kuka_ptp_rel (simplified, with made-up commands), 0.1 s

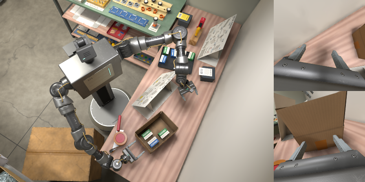R joints 64 15 -125 37 42 58 -86, 623 -46 864, -5 97 -23, 100 5 0, 90. L joints 117 62 -123 111 -61 -22 -67, 579 472 1039, 55 16 -82, -25 -90 -35, 87. Torso joints 765. Base. Camera 753 -124 2342, -32 22 -92, 60 80 -2

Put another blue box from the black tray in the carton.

R: PTP_REL {A1 -0.02, A2 -0.01, A3 0.04, A4 -0.05, A5 -0.02, A6 0.05, A7 -0.01}
L: PTP_REL {A1 0.50, A2 4.27, A3 0.13, A4 -0.81, A5 0.49, A6 0.41, A7 -6.57}
L: GRIP(71.7)
